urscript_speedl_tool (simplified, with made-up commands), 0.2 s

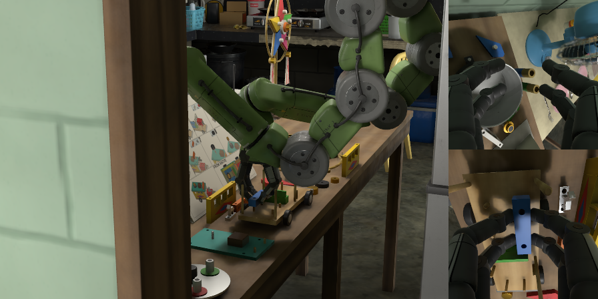R 81 612 1739, 0 100 -1, -89 0 45, 13, tips 18 -16 146, 18 14 146, -18 15 146, -18 -15 146. L -260 415 1475, -70 71 10, -54 -61 59, 45, tips 18 30 147, 18 -30 147, -18 -30 147, -18 30 147. Base. Camera 677, 0 27 96, 100 1 0

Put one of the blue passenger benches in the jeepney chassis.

right: speedl(in_tool([0.006, -0.002, 0.023, 0.00, 0.00, -0.02]), a=5)
right: rq_move(255)
right: set_thumb([0.000, 0.000, 0.000])
right: set_index([0.000, 0.000, 0.000])
right: set_middle([0.000, 0.000, 0.000])
right: set_ring([0.000, 0.000, 0.000])
left: speedl(in_tool([0.000, 0.000, 0.000, 0.00, 0.00, 0.00]), a=5)
left: rq_move(165)
left: set_thumb([0.000, 0.000, 0.000])
left: set_index([0.000, 0.000, 0.000])
left: set_middle([0.000, 0.000, 0.000])
left: set_ring([0.000, 0.000, 0.000])
set_base([0.000, 0.000, 0.00])
